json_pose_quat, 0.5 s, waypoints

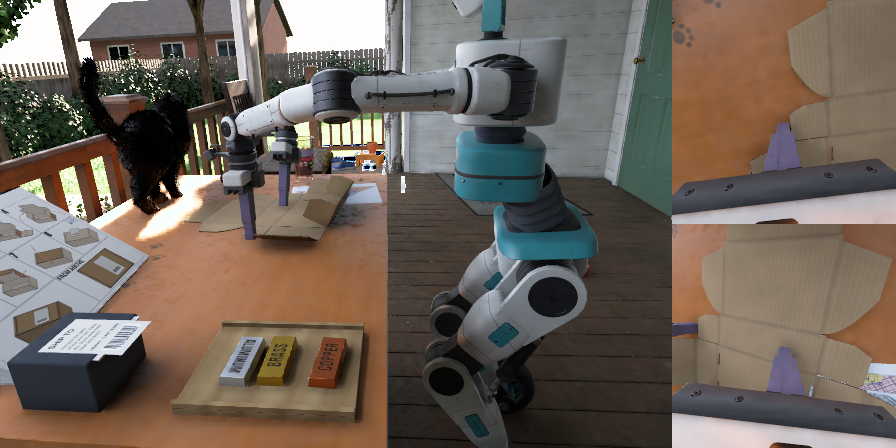R 618 -42 16, 0 35 -94, 4 -94 -35, 0. L 610 203 12, 0 0 -100, 4 -100 0, 0. Base. Camera 127 1146 413, 25 -90 -35, -97 -25 -5
{"right": {"position": [0.618, -0.042, 0.016], "rotation": [0.176, -0.984, -0.019, -0.003], "gripper": 0.000}, "left": {"position": [0.610, 0.203, 0.012], "rotation": [0.000, -1.000, -0.022, -0.002], "gripper": 0.000}, "base": [0.000, 0.000, 0.000]}

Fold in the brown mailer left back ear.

{"right": {"position": [0.614, -0.040, -0.002], "rotation": [0.174, -0.985, -0.021, 0.003]}, "left": {"position": [0.612, 0.188, 0.036], "rotation": [0.000, -1.000, -0.022, 0.000]}}
